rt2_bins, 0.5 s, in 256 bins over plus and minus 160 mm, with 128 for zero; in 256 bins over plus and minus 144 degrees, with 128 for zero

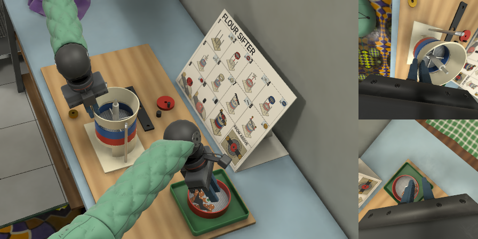R 958 -34 158, 46 -9 -88, -19 -98 0, 20. L 628 212 173, 21 9 -97, 89 40 23, 6. Base. Camera 779 -906 1369, 5 68 -73, 100 0 7

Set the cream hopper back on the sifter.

0 128 128 128 128 128 128 208 128 129 121 128 128 128 255 128 128 128
